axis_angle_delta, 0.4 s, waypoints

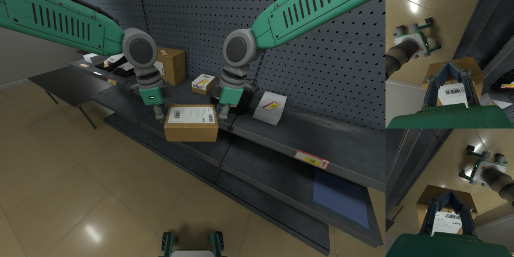R 471 -98 157, 0 12 -99, -100 0 0, 0. L 471 93 157, -1 -11 -99, 100 0 -1, 0. Base. Head 0 45. Camera 127 -7 459, 70 0 -71, 0 -100 -1

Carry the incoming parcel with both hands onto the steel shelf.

right position: -0.1 1.1 0.3; rotation: 0.99 -0.04 0.14 1.0
left position: -0.1 -0.4 0.3; rotation: -0.96 -0.15 0.24 1.8
base: 0.0 -3.5 -4.3
head: 0.3 -0.1
